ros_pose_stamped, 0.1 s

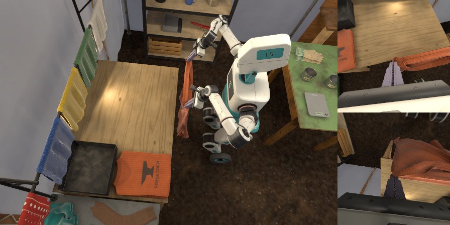R 418 -233 1038, 42 0 -91, 0 100 0, 3. L 418 151 1037, 42 -9 -90, -11 -99 4, 3. Base. Camera 550 861 2304, -1 -46 -89, -100 -8 6
right_pose: {position: {x: 0.4176, y: -0.2326, z: 1.0382}, orientation: {x: 0.001, y: 0.977, z: 0.000, w: 0.215}}
right_gripper: {position: 0.0027}
left_pose: {position: {x: 0.4182, y: 0.1513, z: 1.0365}, orientation: {x: 0.975, y: -0.050, z: 0.216, w: 0.033}}
left_gripper: {position: 0.0028}
base: {forward: 0.0000, left: 0.0000, turn_left: 0.000}

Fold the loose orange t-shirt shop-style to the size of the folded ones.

right_pose: {position: {x: 0.4232, y: -0.2218, z: 1.0231}, orientation: {x: 0.001, y: 0.976, z: -0.002, w: 0.219}}
right_gripper: {position: 0.0026}
left_pose: {position: {x: 0.4240, y: 0.1629, z: 1.0225}, orientation: {x: 0.974, y: -0.046, z: 0.221, w: 0.030}}
left_gripper: {position: 0.0000}
